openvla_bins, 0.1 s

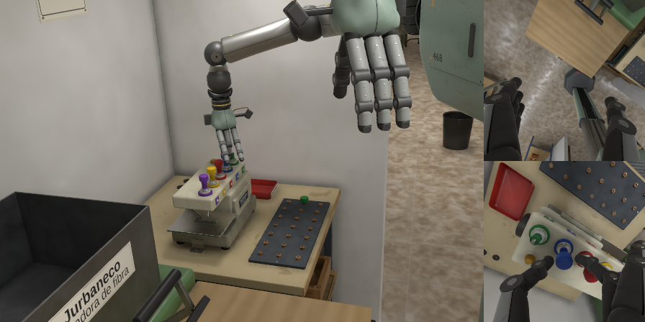R -51 -27 1594, 7 93 35, 29 32 -90, 33, tips 0 -26 145, 23 100 131, 0 24 146, -23 102 130. L 151 -77 642, 7 92 37, -16 -36 92, 126, tips 0 76 145, 23 -74 147, 0 -74 147, -23 -74 147. Base. Camera 803, -7 -92 -37

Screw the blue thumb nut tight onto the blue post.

127 128 128 125 91 113 66 128 128 128 128 128 128 128 128 128 128 128 128 128 128 128 128 128 128 255 128 128 128 128 128 128 128 128 128 128 128 128 128 128 128
